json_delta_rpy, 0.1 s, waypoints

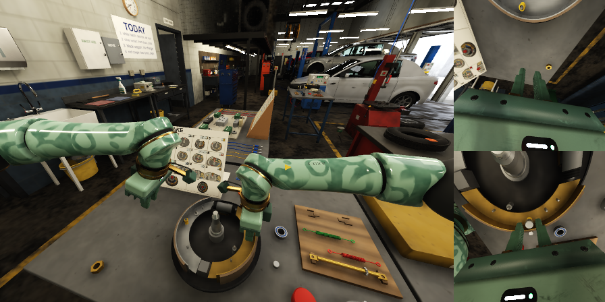R 419 22 977, 0 -1 -100, 100 -1 0, 26. L 381 299 1070, 0 37 -93, -100 1 0, 18. Base. Head 14 31. Camera 155 23 1394, 83 21 -51, 25 -97 0

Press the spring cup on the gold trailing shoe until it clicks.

{"right": {"position": {"x": 0.0, "y": 0.0, "z": -10.0}, "rotation": {"roll": 0.1, "pitch": 0.0, "yaw": -0.1}}, "left": {"position": {"x": 0.0, "y": -0.7, "z": -0.2}, "rotation": {"roll": 0.0, "pitch": -0.2, "yaw": -0.3}}, "base": {"forward": 0.0, "left": -0.3, "turn_left": 0.0}}
